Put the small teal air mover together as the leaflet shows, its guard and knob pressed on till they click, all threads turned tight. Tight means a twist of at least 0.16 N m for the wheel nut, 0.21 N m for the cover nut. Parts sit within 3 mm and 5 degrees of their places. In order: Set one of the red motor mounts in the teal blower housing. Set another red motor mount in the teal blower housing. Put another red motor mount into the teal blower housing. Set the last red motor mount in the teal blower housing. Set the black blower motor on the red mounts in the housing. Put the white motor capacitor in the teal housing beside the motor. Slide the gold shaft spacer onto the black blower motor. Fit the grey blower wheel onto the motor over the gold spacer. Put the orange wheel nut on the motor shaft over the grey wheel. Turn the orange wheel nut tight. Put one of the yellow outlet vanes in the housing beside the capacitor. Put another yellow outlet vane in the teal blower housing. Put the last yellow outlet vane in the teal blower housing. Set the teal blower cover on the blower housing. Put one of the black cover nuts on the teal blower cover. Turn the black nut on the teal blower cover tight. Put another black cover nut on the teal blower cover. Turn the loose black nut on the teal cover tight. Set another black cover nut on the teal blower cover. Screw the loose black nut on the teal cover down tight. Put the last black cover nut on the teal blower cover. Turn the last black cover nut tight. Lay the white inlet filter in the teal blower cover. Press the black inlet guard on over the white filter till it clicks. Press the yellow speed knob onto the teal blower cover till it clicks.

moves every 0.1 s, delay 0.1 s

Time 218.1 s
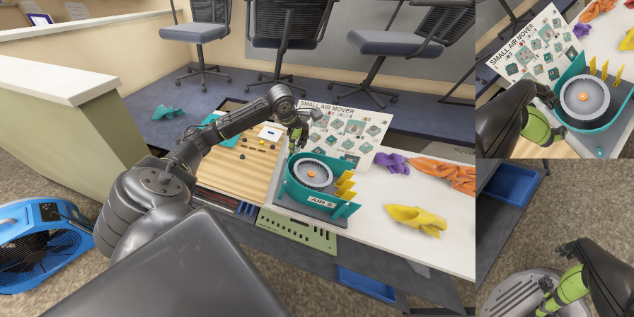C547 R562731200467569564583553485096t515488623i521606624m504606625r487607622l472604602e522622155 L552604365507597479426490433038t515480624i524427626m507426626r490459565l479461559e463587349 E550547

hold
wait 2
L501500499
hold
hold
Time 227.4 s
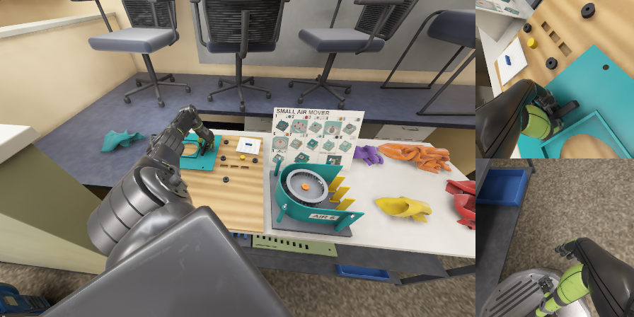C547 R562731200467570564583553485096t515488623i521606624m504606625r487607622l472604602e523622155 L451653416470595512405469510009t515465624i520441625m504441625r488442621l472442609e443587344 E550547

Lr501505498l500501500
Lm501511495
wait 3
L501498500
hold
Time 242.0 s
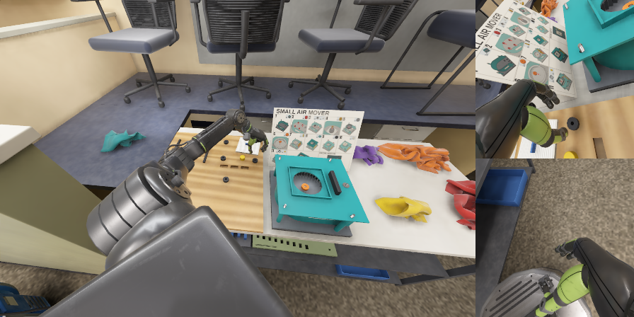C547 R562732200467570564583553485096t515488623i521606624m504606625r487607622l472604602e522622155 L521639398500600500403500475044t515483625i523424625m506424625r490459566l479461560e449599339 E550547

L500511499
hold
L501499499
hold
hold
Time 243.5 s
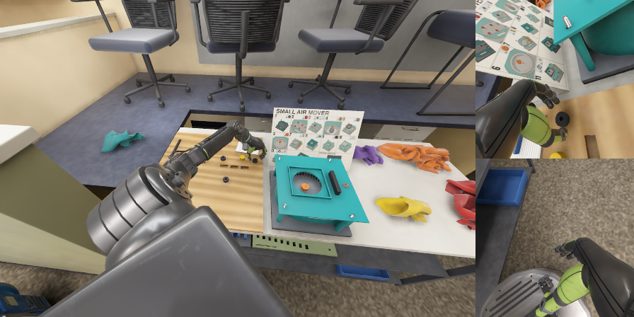C547 R562732200467569564583553485096t515488623i521606624m504606625r487607622l472604602e522622155 L521653399500600500403500476044t515483625i523423625m506424625r490459566l479461560e452603337 E550547

L500508499t500494500m500505500
L500503499t500494500i500504500m500505500
Lt500495499i500504500m500505500
Lt500494499i500504500m500505500
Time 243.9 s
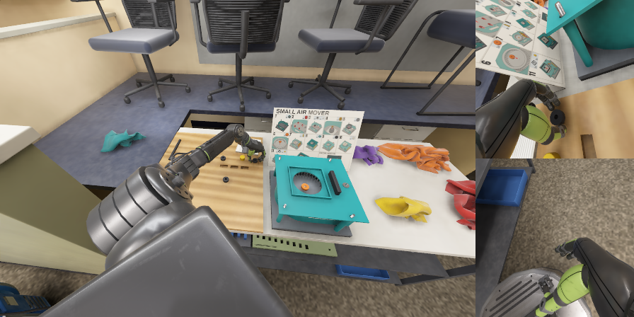C547 R562732200467569564583553485096t515488623i521606624m504606625r487607622l472604602e522622155 L521658398500600500403500476033t515477625i523428625m506429625r490459566l479461560e453604336 E550547

Lt500495500i500504500m500505500
Lt500501500i500504500m500501500
Li500504500
Li500505500
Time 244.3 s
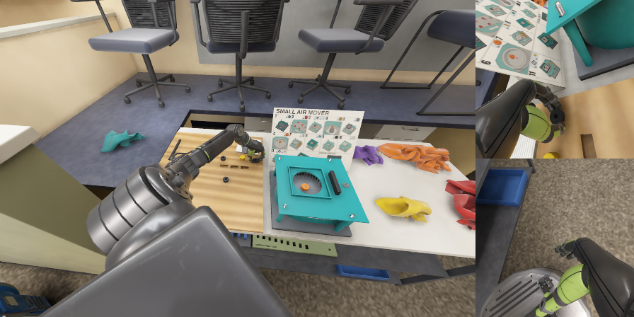C547 R562732200467569564583553485096t515488623i521606624m504606625r487607622l472604602e522622155 L521658399500600500403500476024t515473625i523434625m506434626r490459566l479461560e453604336 E550547

Li500505500
Li500505500
Lt500496499i500500499m500502499
Lt500491498i500501499m500504498r500500498l500500498
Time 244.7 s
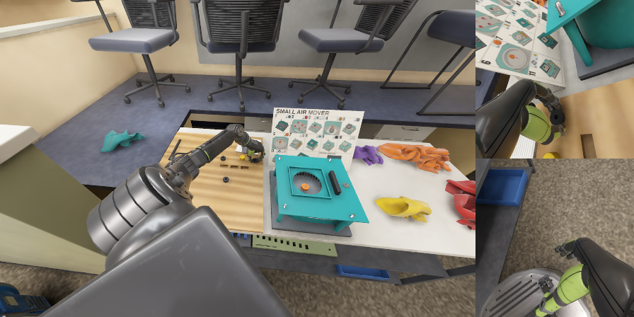C547 R562732200467569564583553485096t515488623i521606624m504606625r487607622l472604602e522622155 L521658399500600500403500476024t515475624i524438626m506434626r490459566l479461560e453604336 E550547

Lr500500497
Li499503499m500504499l501500497
Lt501491498i499505499m500505499r500500497
Lt501490498r500500497l501499497
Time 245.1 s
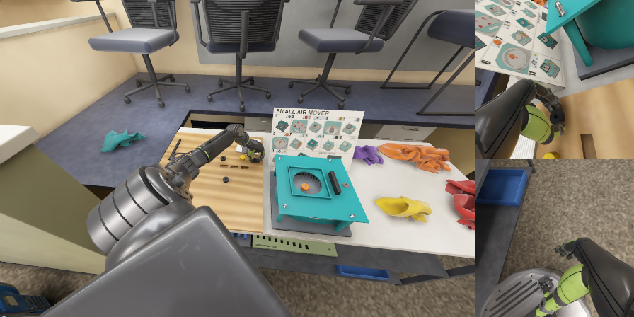C547 R562732200467569564583553485096t515488623i521606624m504606625r487607622l472604602e522622155 L521658399500600500403500476022t515473624i524437625m507434625r490459564l479461558e453604336 E550547

hold
Lm499506498r500500497l500500498
L501498500l500500498
L501490500r499500497l500500498
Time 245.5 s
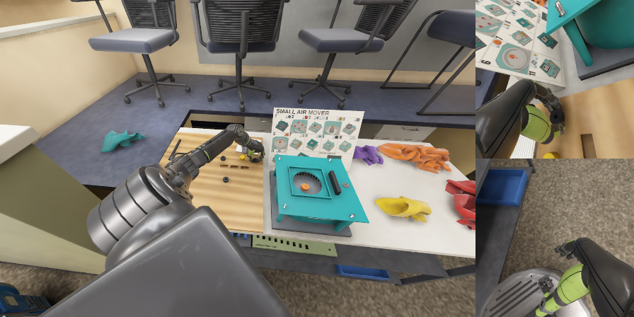C547 R562732200467569564583553485096t515488623i521606624m504606625r487607622l472604602e522622155 L521658399500600500403500476021t515472624i524438625m506435625r491459561l479460555e453604336 E550547

L501479499
L501465499r500499498l500499498
L502456497
L507451492
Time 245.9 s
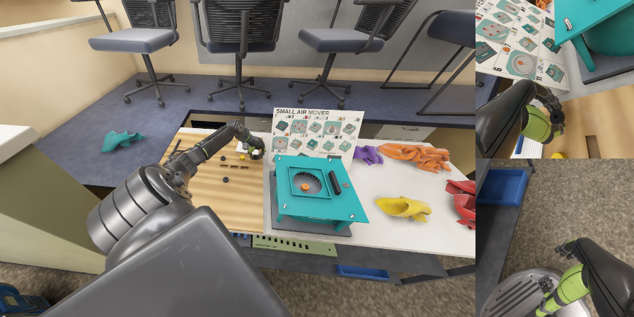C547 R562732200467570564583553485096t515488623i521606624m504606625r487607622l472604602e522622155 L521650398500600500403500476021t516472624i524438625m506435625r490459558l479460553e451602337 E550547

L514452485r499499499l500499499
L522456478t500489497i499505498
L527463473500499500500t500487497i499506498m500506498
L532468468t501486496i499507498m500507497r500499499
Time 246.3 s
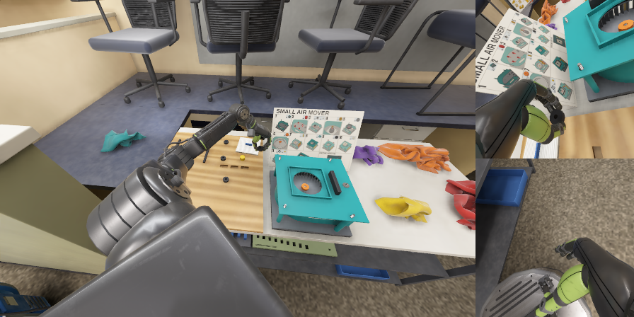C547 R562732200467570564583553485096t515488623i521606624m504606625r487607622l472604602e522622155 L526630393500600500403500476021t516472624i523438625m506435625r490458557l478458551e449597340 E550547

L533472466t501485496m500508497
L532478467
L529486471
L518501482t501488497i499505498m500506497
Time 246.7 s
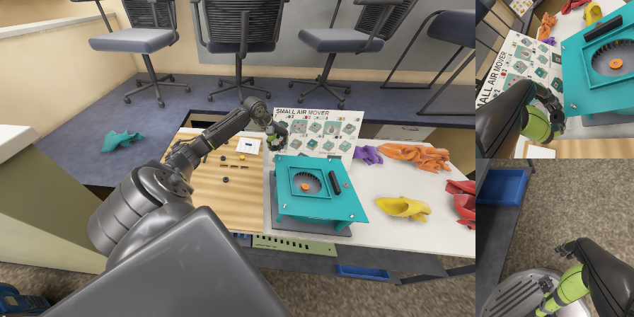C547 R562732200467569564583553485096t515488623i521606624m504606625r487607622l472604602e522622155 L538619381500600501403500474020t515472624i524438625m506435625r490457556l478458551e455597342 E550547

L507514492500500499500t500490498i499504499m500505498
L501514498
hold
hold
